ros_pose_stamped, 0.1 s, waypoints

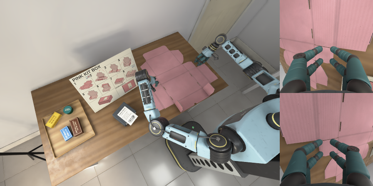R 568 -215 58, -2 44 -90, -1 90 44, 17, tips 18 -17 131, 19 17 131, -19 17 131, -19 -17 131. L 567 224 57, -1 -43 -90, 0 90 -43, 18, tips 19 17 131, 19 -17 131, -19 -16 131, -19 17 131. Base. Camera 225 535 898, 36 -21 -91, -48 -88 1
right_pose: {position: {x: 0.5682, y: -0.2146, z: 0.0580}, orientation: {x: 0.007, y: -0.975, z: -0.224, w: 0.007}}
right_gripper: {position: 0.0173}
right_thumb: {thumb_x: 0.0185, thumb_y: -0.0170, thumb_z: 0.1312}
right_index: {index_x: 0.0186, index_y: 0.0165, index_z: 0.1312}
right_middle: {middle_x: -0.0186, middle_y: 0.0165, middle_z: 0.1312}
right_ring: {ring_x: -0.0186, ring_y: -0.0167, ring_z: 0.1312}
left_pose: {position: {x: 0.5667, y: 0.2243, z: 0.0574}, orientation: {x: -0.001, y: -0.975, z: 0.223, w: 0.007}}
left_gripper: {position: 0.0180}
left_thumb: {thumb_x: 0.0185, thumb_y: 0.0171, thumb_z: 0.1307}
left_index: {index_x: 0.0186, index_y: -0.0170, index_z: 0.1313}
left_middle: {middle_x: -0.0186, middle_y: -0.0163, middle_z: 0.1312}
left_ring: {ring_x: -0.0186, ring_y: 0.0168, ring_z: 0.1310}
base: {forward: 0.0000, left: 0.0000, turn_left: 0.000}

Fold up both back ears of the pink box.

right_pose: {position: {x: 0.5982, y: -0.2154, z: 0.0215}, orientation: {x: 0.004, y: -0.974, z: -0.225, w: -0.004}}
right_gripper: {position: 0.0175}
right_thumb: {thumb_x: 0.0185, thumb_y: -0.0178, thumb_z: 0.1316}
right_index: {index_x: 0.0186, index_y: 0.0167, index_z: 0.1312}
right_middle: {middle_x: -0.0186, middle_y: 0.0166, middle_z: 0.1312}
right_ring: {ring_x: -0.0186, ring_y: -0.0164, ring_z: 0.1314}
left_pose: {position: {x: 0.5956, y: 0.2253, z: 0.0209}, orientation: {x: 0.003, y: -0.976, z: 0.218, w: 0.000}}
left_gripper: {position: 0.0177}
left_index: {index_x: 0.0186, index_y: -0.0170, index_z: 0.1315}
left_middle: {middle_x: -0.0186, middle_y: -0.0171, middle_z: 0.1316}
left_ring: {ring_x: -0.0186, ring_y: 0.0174, ring_z: 0.1318}
base: {forward: 0.0000, left: -0.0003, turn_left: 0.000}
